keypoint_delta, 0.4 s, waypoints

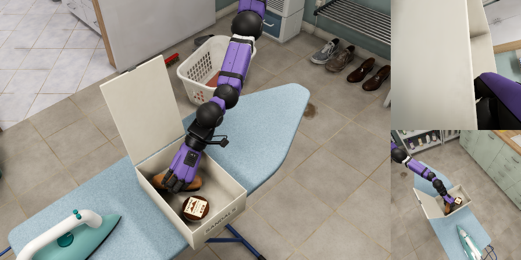R -106 894 593, -52 85 6, -12 0 -99, 42, tips 15 15 122, 21 72 123, 4 73 123, -13 65 119, -27 68 108. Base. Camera 1805, -4 74 67, 100 5 0

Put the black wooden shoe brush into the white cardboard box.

R499500503504501521499501479t500488500i500515500m500515500r500518501l501515498 B500500500
